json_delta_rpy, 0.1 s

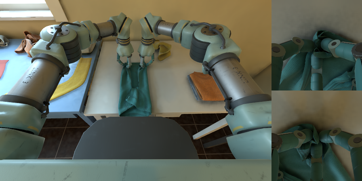R 636 -59 816, 0 0 -100, -86 -51 -1, 10, tips 0 -15 144, 11 6 143, -10 6 143. L 634 58 817, 0 0 -100, 87 -49 0, 13, tips 0 16 144, 11 -6 143, -13 -7 143. Base. Head 0 54. Camera 100 0 1286, 58 0 -82, 0 -100 0

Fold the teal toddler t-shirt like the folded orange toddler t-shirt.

{"right": {"position": {"x": -0.2, "y": 0.3, "z": -0.8}, "grip": 0.03, "thumb": {"thumb_x": 0.0, "thumb_y": 2.5, "thumb_z": -1.1}, "index": {"index_x": -1.8, "index_y": -2.1, "index_z": -1.0}, "middle": {"middle_x": 2.3, "middle_y": -0.6, "middle_z": -0.9}}, "left": {"grip": 0.05, "index": {"index_x": -1.5, "index_y": 1.1, "index_z": -0.4}}}
